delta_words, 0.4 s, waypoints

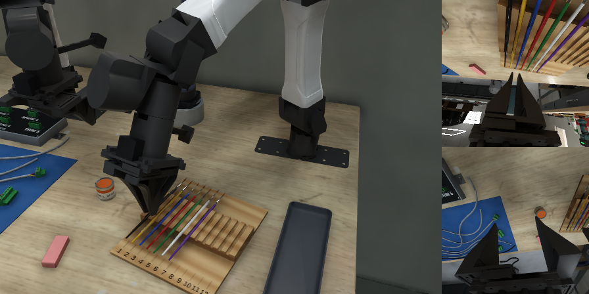R -265 350 611, 0 100 0, 95 0 -31, 75. L -105 417 442, -23 87 -43, 87 -1 -49, 10. Camera 481, 0 56 83, 100 -1 0

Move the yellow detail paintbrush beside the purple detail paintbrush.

R left 3 up 1 L left 5 down 17 near 1 tipaway 0 open 1
